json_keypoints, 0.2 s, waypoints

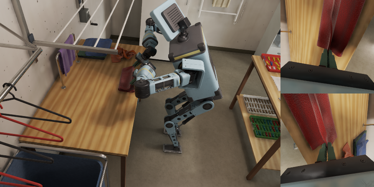R 467 -102 860, 61 0 -79, 79 -1 61, 6. L 456 130 860, 61 1 -79, -79 -1 -61, 3. Base. Camera 295 1434 1994, 5 -73 -69, -99 -12 6
{"right": {"points": [393.9, -101.3, 955.3, 457.0, -101.6, 852.5, 477.4, -101.8, 868.2]}, "left": {"points": [382.5, 128.9, 955.2, 446.7, 130.0, 853.1, 464.7, 130.2, 867.0]}, "base": [0.0, 0.0, 0.000]}

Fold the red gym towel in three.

{"right": {"points": [376.4, -102.3, 931.1, 445.3, -102.7, 831.9, 465.7, -102.9, 849.8]}, "left": {"points": [365.0, 127.9, 931.9, 436.2, 128.8, 834.8, 451.7, 129.0, 848.4]}, "base": [0.1, 0.0, 0.000]}
